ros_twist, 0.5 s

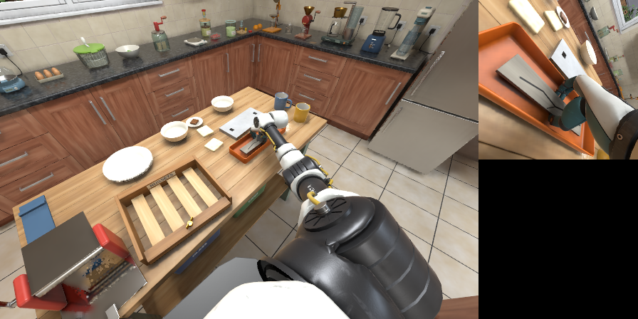R 523 -610 21, 3 -27 -96, 99 10 0, 40, tips 15 18 124, 23 73 125, 6 73 125, -10 42 56, -22 42 51. Base. Head -41 48. Camera 51 -58 656, 51 -44 -74, -66 -75 0

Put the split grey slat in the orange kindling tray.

twist: {linear: {x: 0.001, y: 0.001, z: 0.031}, angular: {x: 0.00, y: 0.00, z: 0.00}}
gripper: {position: 0.049}
thumb: {thumb_x: 0.000, thumb_y: -0.032, thumb_z: 0.004}
index: {index_x: 0.000, index_y: 0.018, index_z: 0.002}
middle: {middle_x: 0.000, middle_y: 0.019, middle_z: 0.002}
ring: {ring_x: 0.000, ring_y: 0.000, ring_z: 0.000}
little: {little_x: 0.000, little_y: 0.000, little_z: 0.000}
cmd_vel: {linear: {x: 0.000, y: 0.000}, angular: {z: 0.000}}
head: {pan: 0.00, tilt: 0.00}
